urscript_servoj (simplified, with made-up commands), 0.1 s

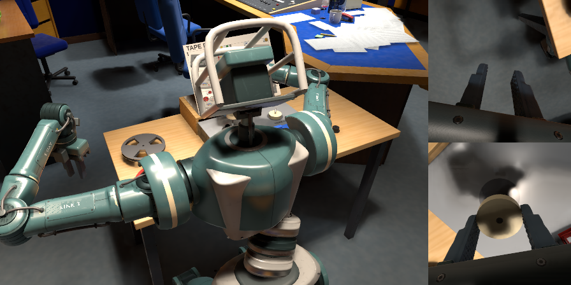R joints 98 44 -89 92 -84 97 73, 497 -219 145, 0 0 -100, -41 -91 1, 53. L joints 83 84 -63 115 -81 108 -8, 350 399 178, 0 0 -100, -65 -76 0, 32. Torso joints 269. Base. Camera -524 338 838, 74 -34 -59, -43 -90 -2
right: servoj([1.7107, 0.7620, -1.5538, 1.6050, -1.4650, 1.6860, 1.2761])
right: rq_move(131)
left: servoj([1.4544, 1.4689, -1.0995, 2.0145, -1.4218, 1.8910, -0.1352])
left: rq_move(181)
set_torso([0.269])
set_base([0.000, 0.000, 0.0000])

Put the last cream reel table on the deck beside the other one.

right: servoj([1.6967, 0.7629, -1.5589, 1.6066, -1.4762, 1.6712, 1.2747])
right: rq_move(155)
